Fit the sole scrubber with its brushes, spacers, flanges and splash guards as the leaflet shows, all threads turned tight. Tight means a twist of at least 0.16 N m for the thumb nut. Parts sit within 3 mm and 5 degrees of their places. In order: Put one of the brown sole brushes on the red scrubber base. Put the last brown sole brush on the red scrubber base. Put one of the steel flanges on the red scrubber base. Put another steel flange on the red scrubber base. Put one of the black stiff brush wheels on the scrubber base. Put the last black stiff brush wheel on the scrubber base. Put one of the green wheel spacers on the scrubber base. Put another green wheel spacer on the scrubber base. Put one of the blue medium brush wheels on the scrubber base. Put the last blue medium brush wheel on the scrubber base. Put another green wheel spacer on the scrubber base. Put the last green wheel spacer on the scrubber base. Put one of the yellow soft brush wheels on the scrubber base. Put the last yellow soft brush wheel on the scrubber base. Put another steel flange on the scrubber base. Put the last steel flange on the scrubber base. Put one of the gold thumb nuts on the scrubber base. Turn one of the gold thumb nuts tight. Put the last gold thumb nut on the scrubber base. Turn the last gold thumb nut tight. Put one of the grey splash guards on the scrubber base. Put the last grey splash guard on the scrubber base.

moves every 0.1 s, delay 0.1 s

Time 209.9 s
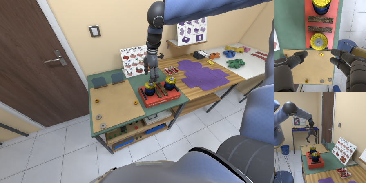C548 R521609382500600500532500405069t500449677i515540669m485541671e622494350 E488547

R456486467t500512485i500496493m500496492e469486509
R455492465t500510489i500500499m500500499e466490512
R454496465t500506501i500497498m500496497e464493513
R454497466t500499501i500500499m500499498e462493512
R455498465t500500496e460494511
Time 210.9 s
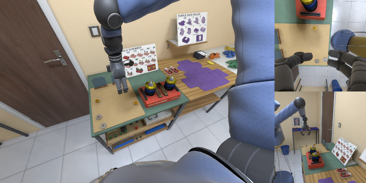C548 R474603348501600500532500405044t500466660i515532660m485532660e579481360 E488547

R455497465i500501500e453497503
R455498465e452498501
R454500465e451500500
R455503466e450503500
R460512469e453509502
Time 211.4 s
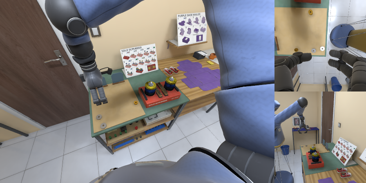C548 R450603330501600500532500405048t500465659i515534660m485534660e551478361 E488547

R467524475e457517505
R480538484e467526510
R491548493e477533515
R498554498e482537517
R499555499e483539516
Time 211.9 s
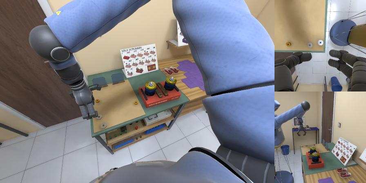C548 R439621322501600500532499405048t500464659i515534660m485535660e529487364 E488547

R499555499e484540515
R499555498e484541514
R500555499e485541512
R500555499e486541511
R500551499e488540510
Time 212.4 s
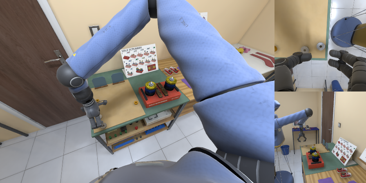C548 R439651321501600499532499405048t500464659i515534660m485535660e519508371 E488547

R500543499e490535508
R500531499e493526505
R500519499e497516503
R500508499
hold
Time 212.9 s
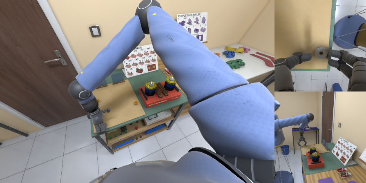C548 R439669321500600500532500405048t500464659i515534660m485535660e513524374 E488547

hold
hold
R499500499
R499502499
R500504499
R500504499
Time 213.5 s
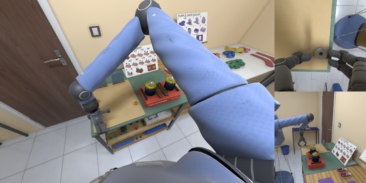C548 R439669321500600500532500405048t500464659i515534660m485535660e513524374 E488547

R499504499
R499504499
R499504499
R500504499
R500503499
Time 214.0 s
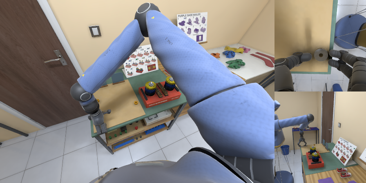C548 R439672321500600500532500405048t500464659i515534660m485535660e513526374 E488547

hold
R499500499
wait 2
Rt500504500i500495500m500495500
hold
Ri500495500m500495500
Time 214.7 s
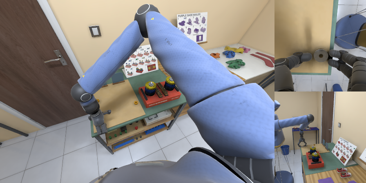C548 R439673321500600500532500405044t500466659i515532660m485533660e512527374 E488547

Rt500506500i500495500m500495500
Ri500495500m500495500
Ri500495500m500495500
Rt500498500i500501500m500499500
Rt500501499i500498499m500498499
Rt500505497i500495497m500495497
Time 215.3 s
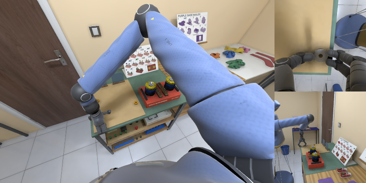C548 R439673321500600500532500405034t500471659i515527661m485527661e512527374 E488547

Rt500506497i500494497m500494497
R500497499t500505498i500495498m500496498
R500492499t500506498i500494498m500494498
R502483501
R507474504t500507497
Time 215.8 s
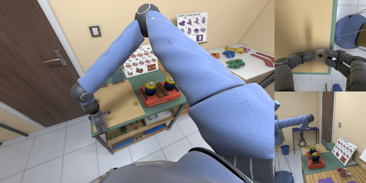C548 R439672321500600500532500405033t500471659i515527660m485526660e513526374 E488547

R517468510i500494498e529474502
R530467517t500508497i500493498m500493498e543471504
R539469524t500509496i500492497m500493497e555473505
R543473526e560478505
R544477527e562481503
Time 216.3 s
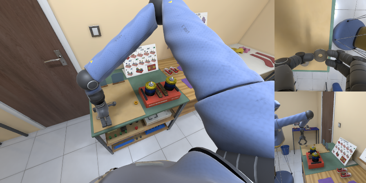C548 R451657329500600500532500405033t500471659i515526660m485526660e531513375 E488547

R544479527e561483500
R544480527e561484497
R545480526e561485494
R545479527e562486491
R545479527e561488489
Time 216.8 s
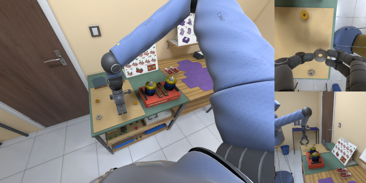C548 R474646343499600500532500405033t500471659i515526660m485526660e563504374 E488547

R544479527e560489486
R545480527e559490483
R545480527e557492481
R544478528e555493479
R544479527e553494478
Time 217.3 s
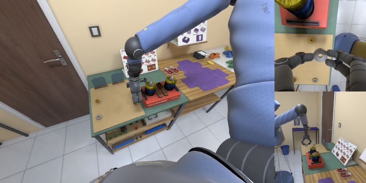C548 R499636358499600499532500405033t500471659i515526660m485526660e594498365 E488547

R545479527e551496476
R545479527e548497475
R544480527e545499475
R544479527e541500475
R544479527e538500475
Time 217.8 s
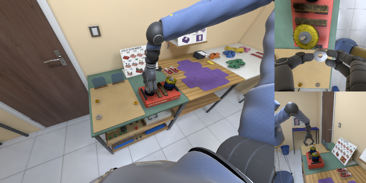C548 R523625372499600499532500405033t500471659i515526660m485526660e621495352 E488547

R545480527e535501476
R545481527e531503478
R546482528e529504479
R546484528e526505480
R546488528e523507483
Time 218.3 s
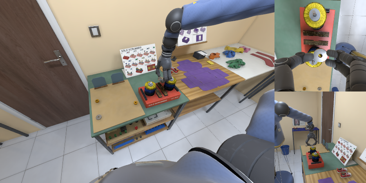C548 R547616387499600499532500405033t500471659i515526660m485526660e639496338 E488547

R546494529e520509486
R542504526e515511492
R533516520e511514498
R521521513
R509519506
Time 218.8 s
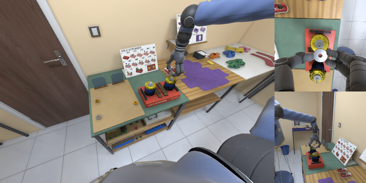C548 R571618402499600499532499405033t500471659i515526660m485526660e650502332 E488547

R501511501
R499504498
hold
R499498499
hold
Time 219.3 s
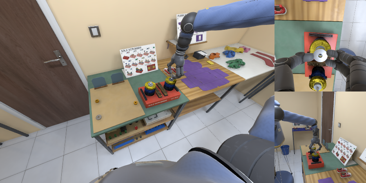C548 R572623402500600500532500405033t500471659i515526660m485526660e650504332 E488547

hold
R499499499
R499500498
R499502498
R499503499
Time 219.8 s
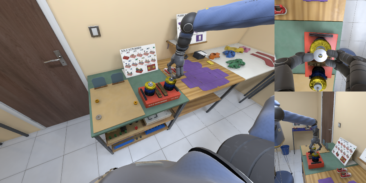C548 R572623402500600500532500405033t500471659i515526660m485526660e650504333 E488547

R499503499
R499503499
R499504499
R499504499
R499504498
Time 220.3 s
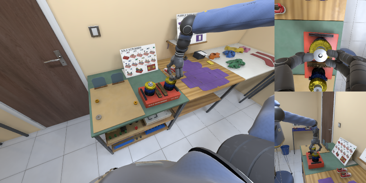C548 R572626403500600500532500405033t500471659i515526660m485526660e650505333 E488547

R499503498
R499504499e503510502
R499504499e505514502
R500504499e505515502
R499503499
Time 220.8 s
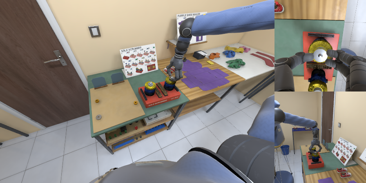C548 R572628402500600500532500405033t500471659i515526660m485526660e650509334 E488547

R499503499
hold
hold
Rt500507497i500494498m500495499
R499497499t500502499i500498499m500498499
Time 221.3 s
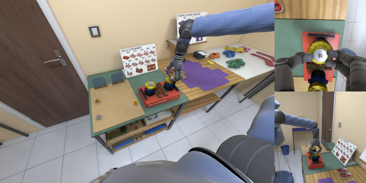C548 R572630403500600500532500405033t500471659i515526660m485526660e651511335 E488547

R499490499t500499500i500501500m500501500
R498482498t500497500i500502500m500502500
R490473494t500496500i500504500m500504500
R479469489t500493500i500508500m500508500
R465475484t500495500e485484507
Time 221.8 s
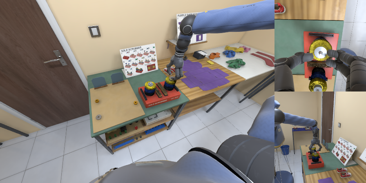C548 R571624402500600500532500405037t500469659i515528660m485528661e651508334 E488547

R454486479e478485514
R449497477e474490519
R448503476e473494521
R448507476e471497522
R448510476e468499524
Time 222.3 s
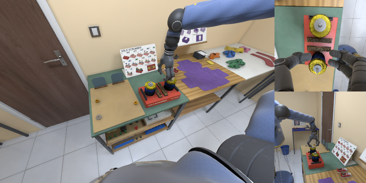C548 R545619391501600500532500405049t500464659i515535660m485534661e635500344 E488547

R448512476e467500524
R449513476e465501524
R449514476e463505525
R449514477e462504524
R449514477e458504523
